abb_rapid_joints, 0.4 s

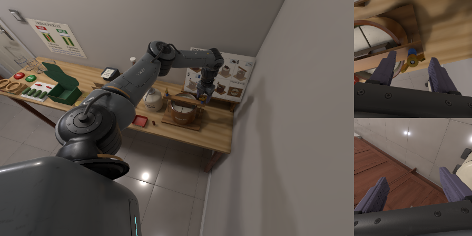R joints 1 34 -69 86 -70 -34 -139, -32 -165 789, -63 10 -77, 76 -8 -64, 94. L joints 80 60 -104 53 -69 9 -61, 491 608 1042, 0 0 -100, 55 -83 0, 60. Torso joints 702. Base. Head 75 57. Camera 178 68 1742, 14 52 -84, 97 -25 0
T_ROB_R: MoveAbsJ [0.6,34.4,-68.8,86.2,-70.2,-33.8,-139.2], vmax, fine, tool0;
T_ROB_R: g_MoveTo 94.0;
T_ROB_L: MoveAbsJ [80.1,59.9,-104.0,52.5,-68.6,9.3,-61.5], vmax, fine, tool0;
T_ROB_L: g_MoveTo 60.4;
Set_torso [701.8];
Set_base [0.0,0.0,0.0];
Set_head [75.4,57.2];

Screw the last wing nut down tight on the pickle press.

T_ROB_L: MoveAbsJ [74.2,59.6,-91.9,49.9,-72.9,3.5,-11.5], vmax, fine, tool0;
Set_base [0.0,-0.2,0.0];
Set_head [75.2,57.2];
